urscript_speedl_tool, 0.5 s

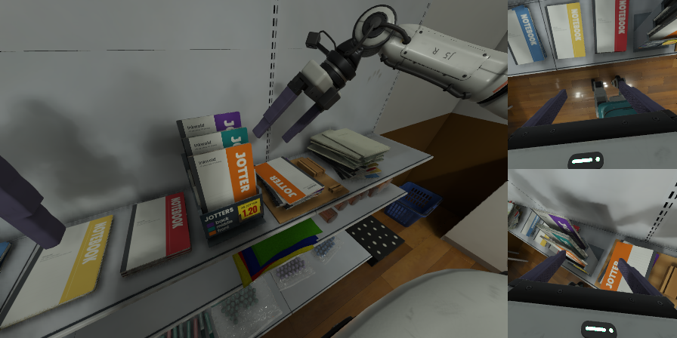R 54 187 406, -61 79 6, 61 43 66, 128. L -270 153 68, 0 100 0, 88 0 47, 128. Base. Head -28 36. Camera 416, 0 59 81, 100 0 0

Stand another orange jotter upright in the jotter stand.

speedl(in_tool([-0.045, 0.113, 0.066, -0.60, -0.14, 0.94]), a=5) # right
rq_move(0) # right
speedl(in_tool([0.000, 0.000, 0.000, 0.00, 0.00, 0.00]), a=5) # left
rq_move(0) # left
set_base([0.000, 0.000, 0.000])
set_head([0.00, 0.00])
